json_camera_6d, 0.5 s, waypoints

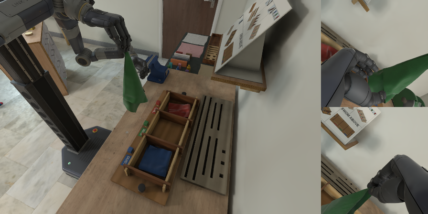R -122 -208 544, 39 75 54, 90 -19 -39, 0, tips 13 43 124, 20 50 126, 3 50 126, -12 47 121, -28 49 109. L -128 -180 797, -21 71 -68, -98 -17 13, 42, tips 15 -18 125, 21 -75 126, 4 -76 126, -13 -76 122, -28 -78 109. Base. Camera 720, 1 -68 -74
{"right": {"position": [-0.122, -0.208, 0.544], "rotation": [0.190, -0.637, 0.747, 0.902, -0.186, -0.389], "gripper": 0.000, "thumb": [0.013, 0.043, 0.124], "index": [0.020, 0.050, 0.126], "middle": [0.003, 0.050, 0.126], "ring": [-0.012, 0.047, 0.121], "little": [-0.028, 0.049, 0.109]}, "left": {"position": [-0.128, -0.180, 0.797], "rotation": [0.022, -0.688, -0.726, -0.976, -0.170, 0.133], "gripper": 0.042, "thumb": [0.015, -0.018, 0.125], "index": [0.021, -0.075, 0.126], "middle": [0.004, -0.076, 0.126], "ring": [-0.013, -0.076, 0.122], "little": [-0.028, -0.078, 0.109]}, "base": [0.000, 0.000, 0.000]}

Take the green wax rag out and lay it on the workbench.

{"right": {"position": [-0.128, -0.207, 0.544], "rotation": [0.046, -0.705, 0.708, 0.946, -0.196, -0.256], "gripper": 0.000, "thumb": [0.017, 0.064, 0.115], "index": [0.020, 0.038, 0.120], "middle": [0.004, 0.043, 0.123], "ring": [-0.012, 0.047, 0.121], "little": [-0.028, 0.049, 0.109]}, "left": {"position": [-0.123, -0.173, 0.797], "rotation": [0.027, -0.708, -0.705, -0.956, -0.225, 0.190], "gripper": 0.042, "thumb": [0.015, -0.018, 0.125], "index": [0.021, -0.075, 0.126], "middle": [0.004, -0.077, 0.126], "ring": [-0.013, -0.076, 0.122], "little": [-0.028, -0.078, 0.109]}, "base": [0.000, 0.000, 0.000]}
